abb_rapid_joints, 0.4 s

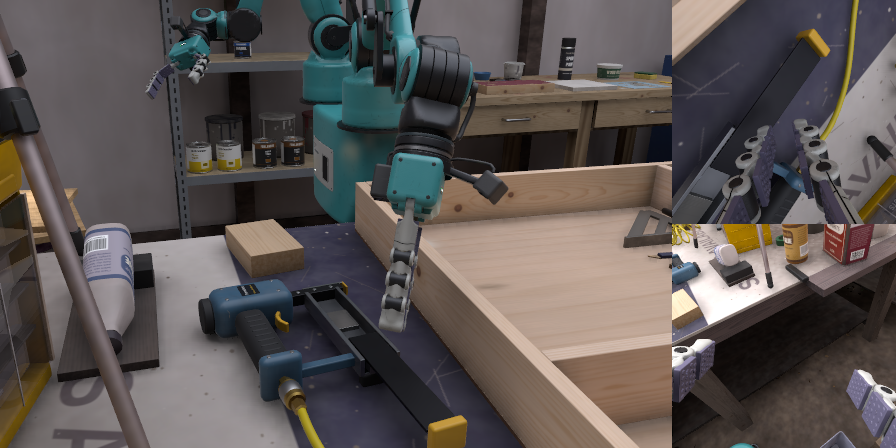R joints 10 18 160 58 74 121, 452 -36 219, 41 76 -51, 74 -60 -31, 116. L joints 75 55 126 13 65 71, 274 904 103, 30 36 -88, 44 77 46, 19. Torso joints 234. Camera 500 1443 413, -27 -90 -34, -96 29 0
T_ROB_R: MoveAbsJ [9.6,18.1,160.2,58.3,74.0,120.8], vmax, fine, tool0;
T_ROB_R: g_MoveTo 116.0;
T_ROB_L: MoveAbsJ [75.3,55.0,126.1,12.7,64.9,71.1], vmax, fine, tool0;
T_ROB_L: g_MoveTo 18.9;
Set_torso [233.6];

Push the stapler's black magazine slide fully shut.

T_ROB_L: MoveAbsJ [72.4,67.8,117.2,-7.5,56.2,42.3], vmax, fine, tool0;
T_ROB_L: g_MoveTo 13.8;
